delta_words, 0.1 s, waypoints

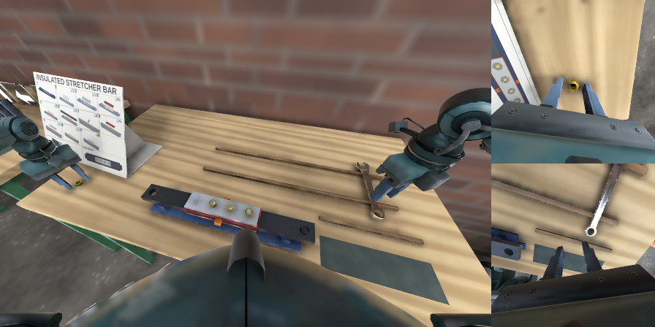R 330 331 220, 0 100 0, 97 0 25, 34. L -575 444 344, 0 100 0, -65 0 -76, 38. Base. Head 0 46. Camera 458, 0 72 70, 100 0 0

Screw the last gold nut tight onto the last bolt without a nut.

R right 0 tipaway 0 L up 1 ccw 1 close 38 B501500500 E503499
